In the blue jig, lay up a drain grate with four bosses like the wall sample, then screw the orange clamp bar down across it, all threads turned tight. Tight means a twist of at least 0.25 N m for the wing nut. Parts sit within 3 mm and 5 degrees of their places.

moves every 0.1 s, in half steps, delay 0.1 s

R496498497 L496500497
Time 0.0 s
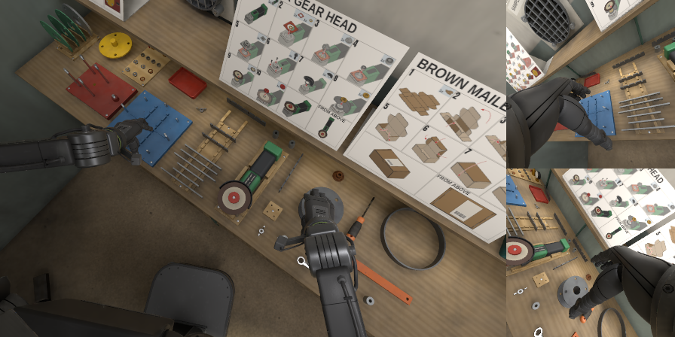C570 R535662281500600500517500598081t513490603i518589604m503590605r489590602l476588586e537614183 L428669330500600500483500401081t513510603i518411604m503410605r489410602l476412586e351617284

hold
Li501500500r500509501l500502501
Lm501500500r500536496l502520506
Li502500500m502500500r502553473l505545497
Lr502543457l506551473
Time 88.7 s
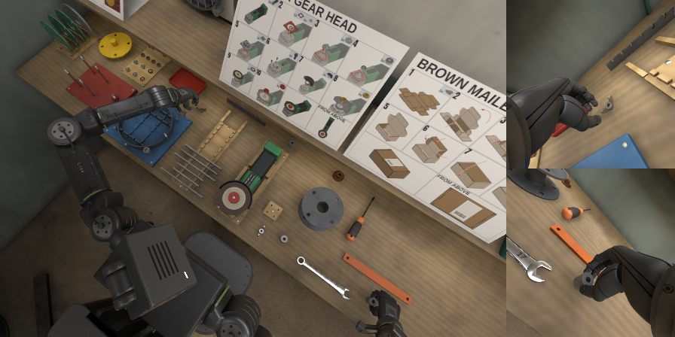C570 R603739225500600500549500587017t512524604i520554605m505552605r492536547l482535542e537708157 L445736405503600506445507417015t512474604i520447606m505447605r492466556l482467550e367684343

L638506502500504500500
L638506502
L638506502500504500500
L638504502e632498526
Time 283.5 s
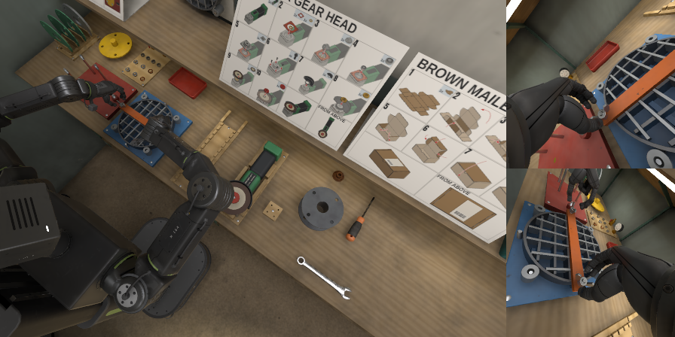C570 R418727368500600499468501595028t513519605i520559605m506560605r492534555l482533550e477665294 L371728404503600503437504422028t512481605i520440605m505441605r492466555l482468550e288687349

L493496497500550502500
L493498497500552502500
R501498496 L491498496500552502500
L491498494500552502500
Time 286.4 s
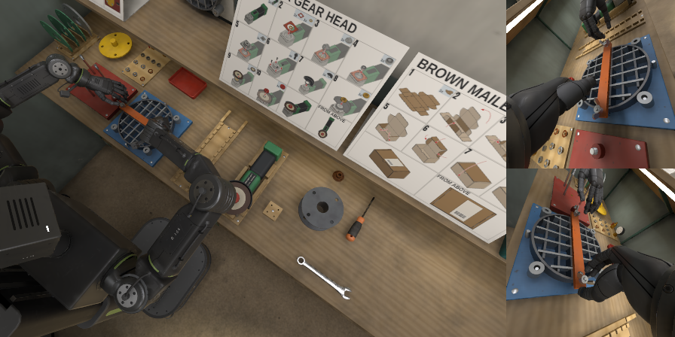C570 R418726367501600500465500594028t513519605i520559605m506560605r492534555l482533550e478665293 L367726403500600500400500499000t543430574i514425608m502435601r488425601l470423587e292685352

Lt483521494l508516469
Li500505499
Lt496504499m500500498r500500495l500499495
Rt504501500i500504500 Lt499502499l500500498
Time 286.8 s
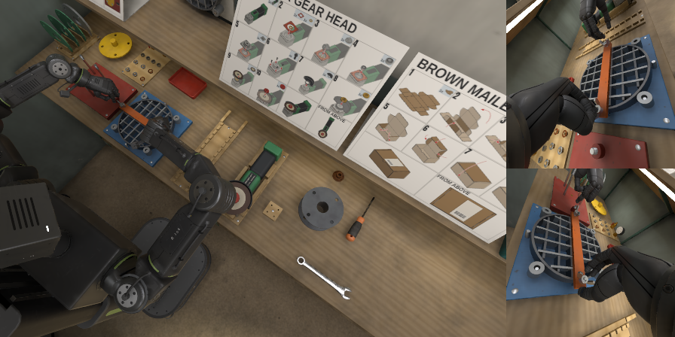C570 R418726367501600500465500594028t513519605i520559605m506560605r492534555l482533550e478665293 L367726403500600500400500499000t520461568i514458605m505464563r491467560l481468552e292685352

Rt524513497i501519500m500511503r500499506l500500501 Lt499501499r500499497
Rt540530487i502538493m500534501r499506527l500500514
Rt538545473i502551479m499550493r495539545l493518534
Rt516551464i501538480m498550482r495577527l485554530
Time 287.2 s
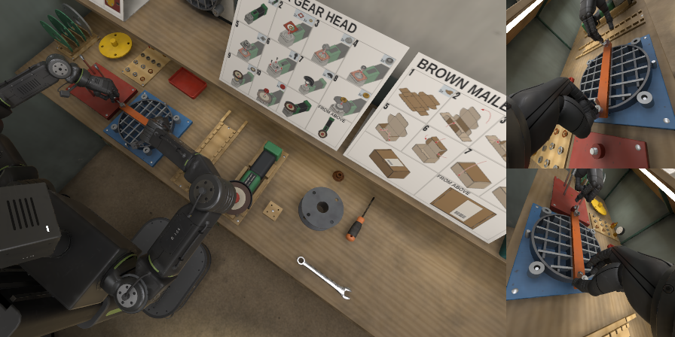C570 R418726367501600500465500594033t537531602i521579605m506574609r491533565l482532554e478665293 L367726403500600500400500499000t518463567i515461604m505463563r491466556l481468550e292685352

Rt493542468i500519487r495576501l484564509
Rt491523482i500507493l489550488
Rt494506496i499500500m500502498l497521487
Rt499493505i494482514m499482511r500496502
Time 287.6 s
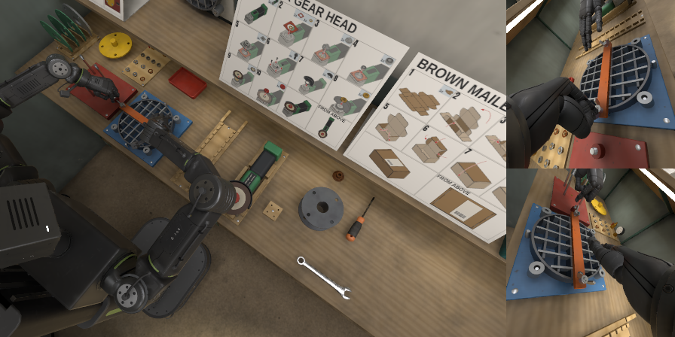C570 R418726367500600500465500594023t552584563i522617585m504623591r486614590l466595579e478665293 L367726403500600500400500499000t518463567i515461604m505463563r491466556l481468550e292685352

Rt494481511i491454523m499443512r502463514l502484509
Rt485471510i494434517m501421484r504428498l510449509
Rt474464501i498446506m502438461r505429466l514436484
Rt475470494i500469498m503472462r504459455l511454466
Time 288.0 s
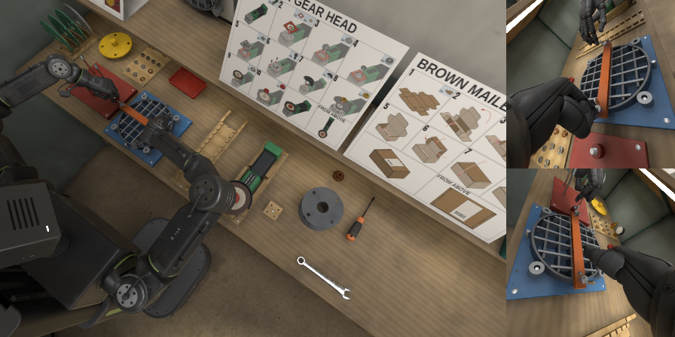C570 R418726367501600500465500594000t543568574i514575607m503565601r487575600l470579586e478665293 L367726403500600500400500499000t518463567i515461604m505463563r491466556l481468550e292685352

Rt484481496i500489498m501494482l507483469
Rt494492497m500499494l503498489
Rt497496498i500496499l501500496
R501506496t498498498i501496499 L500506498
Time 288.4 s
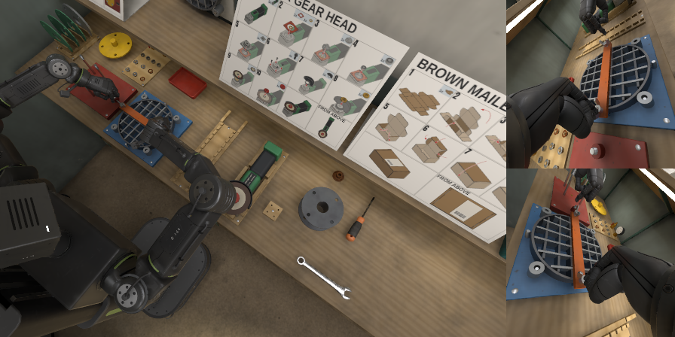C570 R418726367501600500465500594000t520539570i514544606m505537564r491534556l481532552e478665293 L367726403500600500400500499000t518463567i515461604m505463563r491466556l481468550e292685352

R501518496e500504502 L498518498
R503530496e499510506 L498530498
R503536496e498516508 L498538498
R491534502e491518515 L498534508
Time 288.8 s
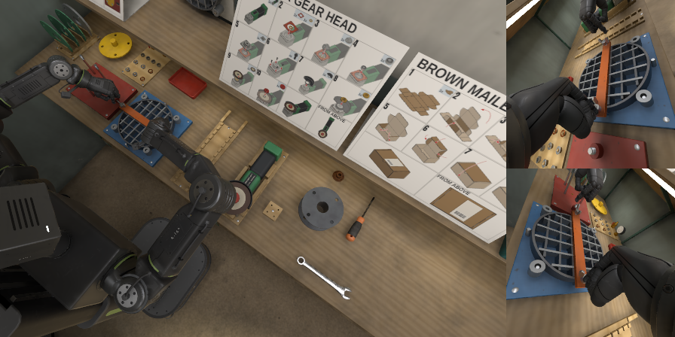C570 R418729366500600500465500594000t518537568i515541605m505537563r491534556l481533551e478665293 L366729403500600500400500499000t518463567i515461604m505463563r491466556l481468550e292685352

R471522511e477514524 L499522528
R466510528e465514532 L510510543
R479502547e465518532 L530502543
R505502556e477524524 L550500526
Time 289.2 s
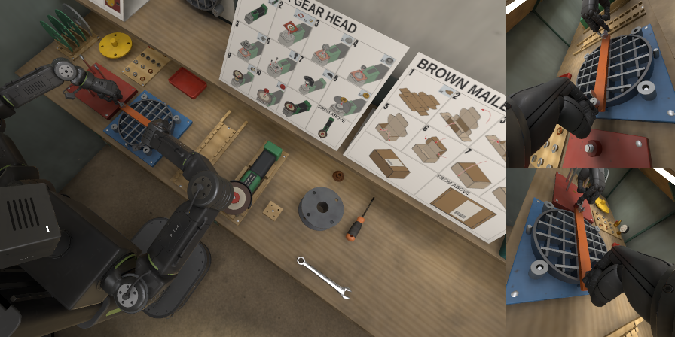C570 R415733368500600500465501594000t518537568i515538604m505537563r491534556l481533551e476667296 L367733406500600499400500499000t518463567i515462604m505463563r491466556l481468550e294685354

R535502550i499503501e496524509 L562500498i500498501
R556502525i499504501e518516491 L553500468i499496501
R565500492e538506475 L531500443i499495502
R552498461502500500500i499504501e543494466 L500498435
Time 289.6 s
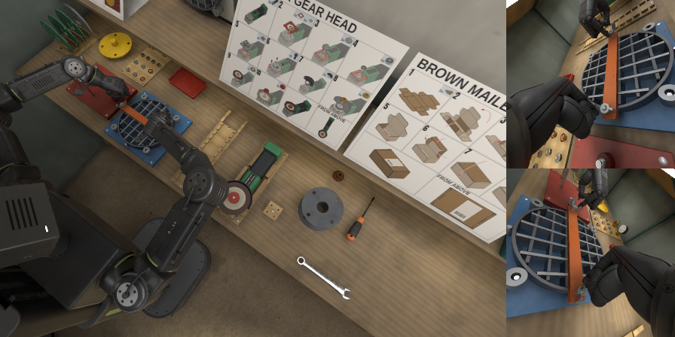C570 R418733376500600499465501594000t518537567i515538604m505537563r491534556l481533551e474671298 L374733408500600499400500499000t518463568i515464603m505463563r491466556l481468550e299682358

R528498438i499504501e540484463 L469498441i500498501
R496498434i499504501 L448498465i500498500
R464498444 L437498498i500501500
R445500471 L448500529
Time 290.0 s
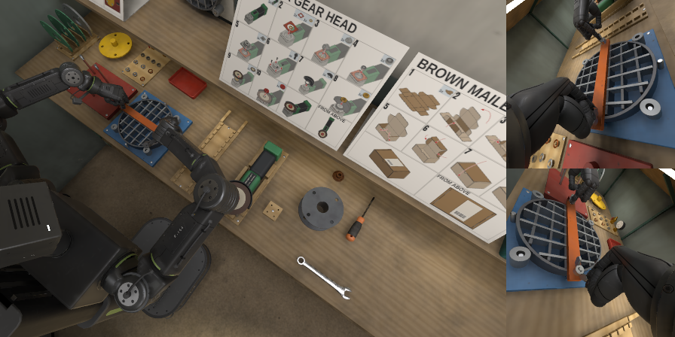C570 R424733370500600500465500594000t518537568i514543605m505537563r491534556l481533551e480669293 L372733400500600500400500499000t518463567i514456606m505463563r491466556l481468550e293685353

R436500504i499500500 L469500553i500503499
R449502533i499500500 L501500559i500503499
R473502556i499501500 L532500553i500503499
R507502560e475522526 L555500529i500503499
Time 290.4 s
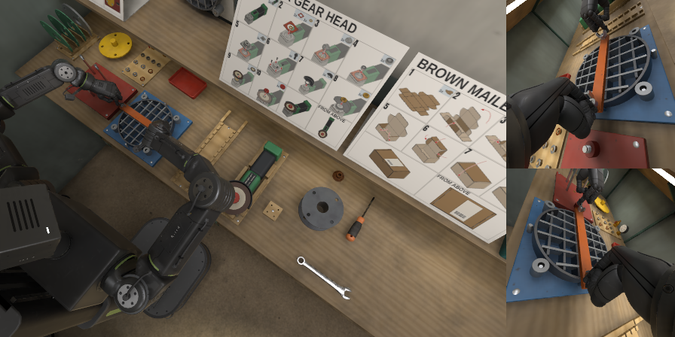C570 R416733368500600500465500594000t518537568i514540604m505537563r491534556l481533551e476668296 L366733405500600499400500499000t518463567i514458605m505463563r491466556l481468550e293685354

R540500548i499503501e497516507 L566500496i500502499
R559500520i499502501 L555498466502500500500i500501500
R564498486 L532498439
R551498459i499503501 L498498435i499497501
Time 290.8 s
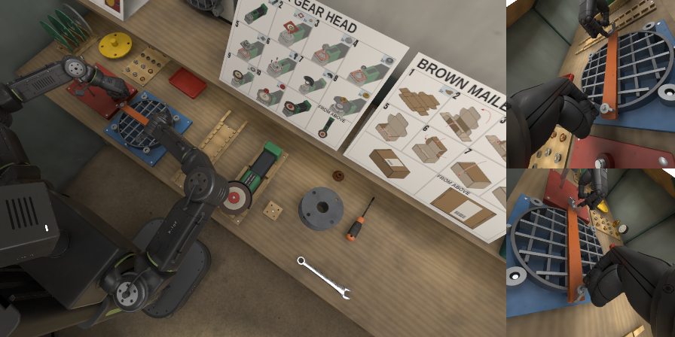C570 R418734376500600500465501594000t518537568i515539604m505537563r491534556l481533551e474671298 L374734408500600499400500499000t518463567i515465603m505463563r491466556l481468550e299683358

R524498437 L466498443i499496501
R492498435 L445498469
R459500447e496484497 L437498500i499498501
R442500474e474488517 L447500531i499497501
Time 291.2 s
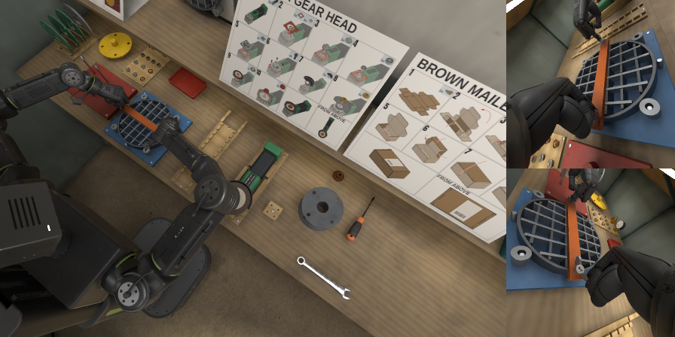C570 R424734369500600500465500594000t518537568i514545606m505537563r491534556l481533551e481669293 L372734400500600500400500499000t518463567i514460605m505463563r491466556l481468550e293685353

R435500508e457498534 L471500554i500499500
R450500535e454508538 L503500558i500502499e542476535
R475500556i500496499e458518537 L535500550i500501500
R511502559e477522524 L556500527i500502500
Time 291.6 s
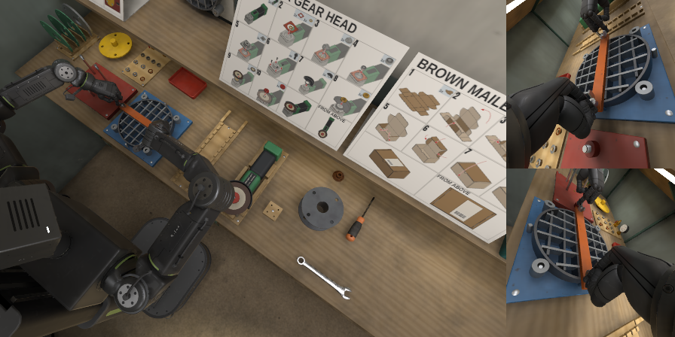C570 R415733368500600500465500594000t518537568i514540604m505537563r491534556l481533551e476668296 L366734405500600500400500499000t518463567i514458605m505463563r491466556l481468550e293685354

R542502547 L564500496i500498501
R560500518 L554498466i500498501
R564500484i499503501 L530498441i499498501
R549498457i499504501 L498496435i499497501
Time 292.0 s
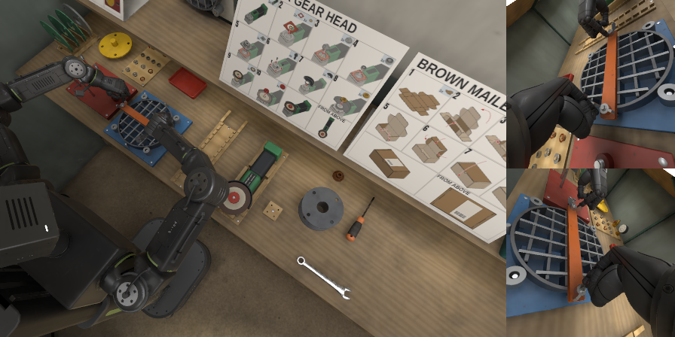C570 R418734376500600500465500594000t518537567i515537603m505537563r491534556l481533551e474671298 L374734408500600500400500499000t518463567i515462604m505463563r491466556l481468550e299682358

R522498437 L466498445i499497501
R488498437e516480479 L445498469
R457498449e492478498 L436498502
R441500476i501495499 L449500533
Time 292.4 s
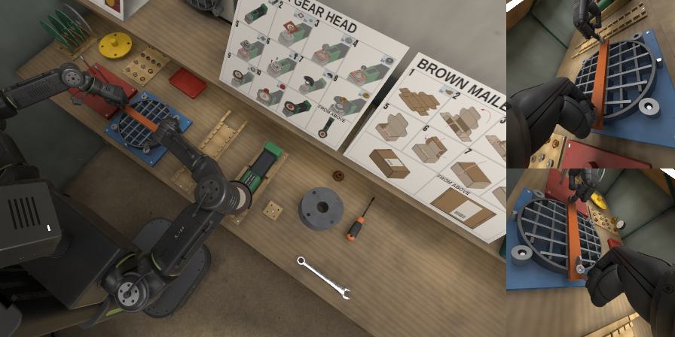C570 R424734369500600500465500594000t518537568i514545606m505537563r491534556l481533551e481669293 L372734400500600500400500499000t518463567i514456606m505463563r491466556l481468550e293685353

R437500510 L473500556
R452500538i501494498 L505500558
R479500557i500497499 L535500550i501505499
R513502558 L556500525
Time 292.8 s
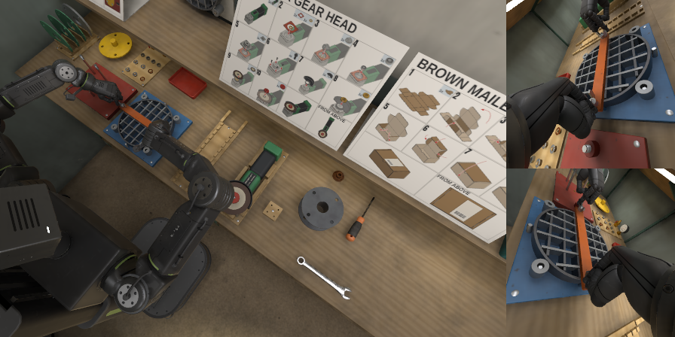C570 R415734368500600500465500594000t518537568i515537604m505537563r491534556l481533551e476668296 L366734406500600500400500499000t518463567i514459605m505463563r491466556l481468550e294685354

R545502543i499504502 L565500492
R560502514i499503501 L552498461i499498501e507488503
R563500482i499503501e538498471 L528498438
R548498454i499502501 L496498436i499496502
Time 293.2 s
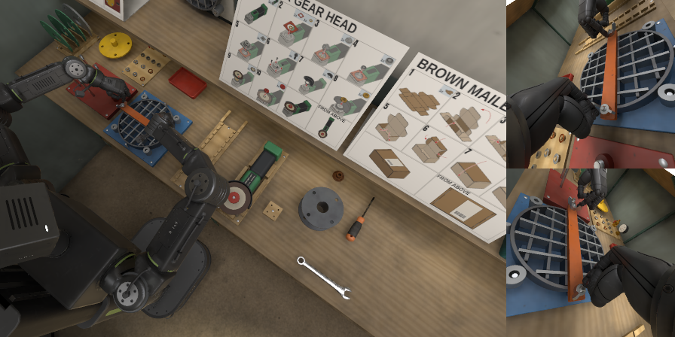C570 R419734376500600500465500594000t518537567i515538604m505537563r491534556l481533551e475672298 L374734408500600500400500499000t518463567i515464603m505463563r491466556l481468550e299682358

R519498434i499503501 L464498446i499496501
R486496438 L445498471i499497501
R456494455 L440494505i499498501
R445494479 L452494529
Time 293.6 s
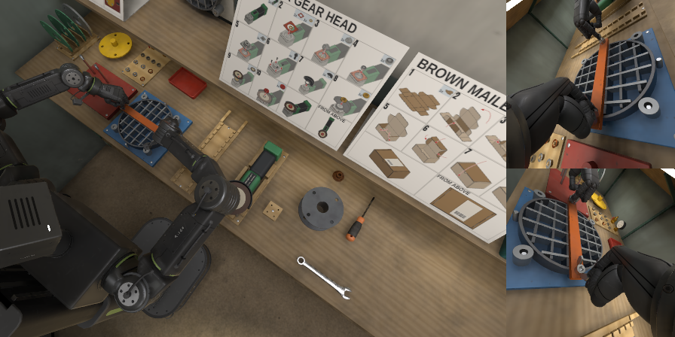C570 R424734369500600500465500594000t518537567i514545606m505537563r491534556l481533551e481669293 L372734400500600500400500499000t518463567i514458605m505463563r491466556l481468550e293684353

R449496500 L472496539
R461498513i500496499 L491498537i500503499
R473500521i500498499 L504498531i500504499
R484500519 L510498524
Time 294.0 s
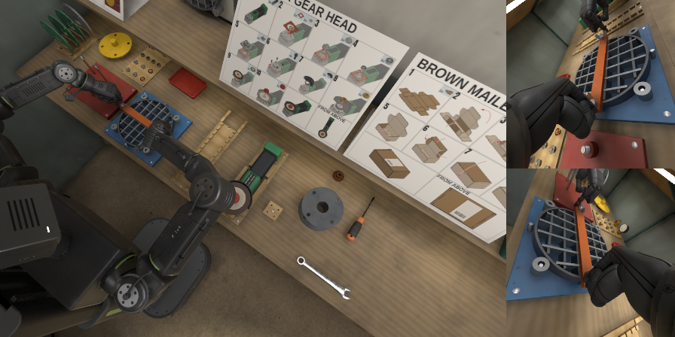C570 R416733367500600500465500594000t518537567i515539604m505537563r491534556l481533551e477668295 L366734404500600500400500499000t518463567i514459605m505463563r491466556l481468550e292685353

Ri500502501
Ri499505502 L505498507
Ri499507503
Ri499504502 Li499497501
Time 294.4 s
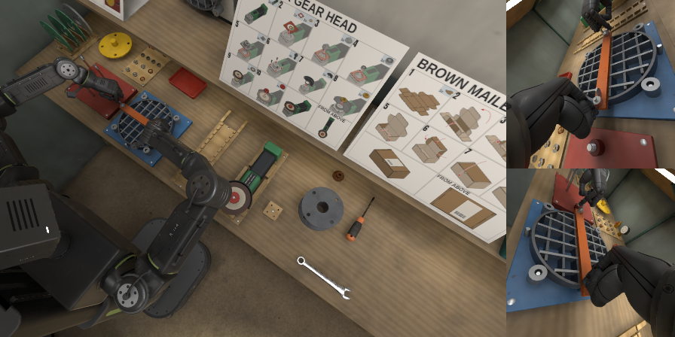C570 R414734369500600500465500594000t518537567i515535603m505537563r491534556l481533551e475669297 L367734407500600500400500499000t518463567i515463604m505463563r491466556l481468550e295684355

Ri499506502 Li499496501
Ri499506502
R501500506i498509503 L506498503
R503500517e491500506 L515498507
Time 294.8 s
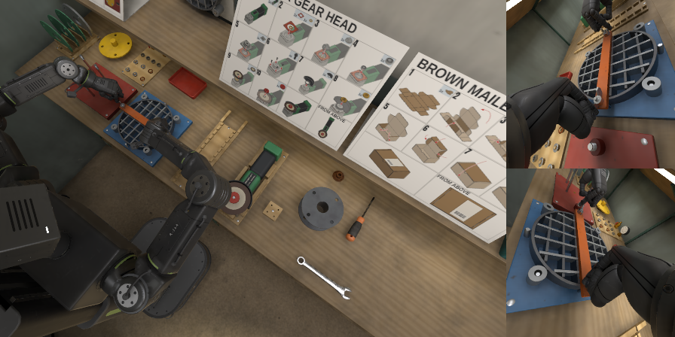C570 R414733369500600500465500594000t518537567i515535603m505537563r491534556l481533551e475669297 L367734407500600500400500499000t518463568i515463604m505463563r491466556l481468550e295684355

R504500519i498510503 L519498508
R505500517i498511504
Ri497513504 Lt500499500i499494502
Ri497515505 Li498492503
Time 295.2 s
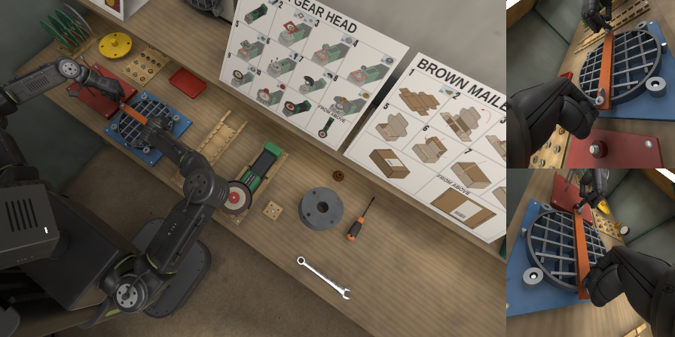C570 R414733371500600500465500594000t518537567i516533601m505537563r491534556l481533551e474669298 L368734408500600500400500499000t518464568i515465603m505463563r491466556l481468550e296683356

Ri497517505
Ri496518506 Li498491503
Li498489504
hold
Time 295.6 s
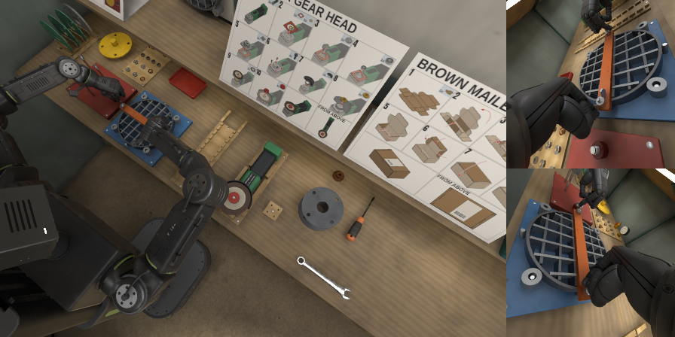C570 R414733372500600500465500594000t518537567i516532600m505537563r491534556l481533551e474669298 L368734408500600500400500499000t518464568i516466602m505463563r491466556l481468550e297683356

Ri497517506 Li498488504
R506500509 Li497487504
R511500518i497516505 Li497486505
R512500521i497515505 Li497485505
